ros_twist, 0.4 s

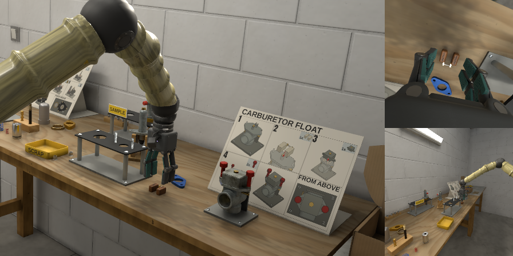R 804 13 62, 0 1 -100, -32 95 0, 62. Base. Camera 117 -1130 595, 55 79 -27, 83 -55 9

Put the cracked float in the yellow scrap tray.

twist: {linear: {x: 0.000, y: 0.000, z: -0.010}, angular: {x: 0.00, y: 0.00, z: 0.00}}
gripper: {position: 0.062}
cmd_vel: {linear: {x: 0.000, y: 0.000}, angular: {z: 0.000}}
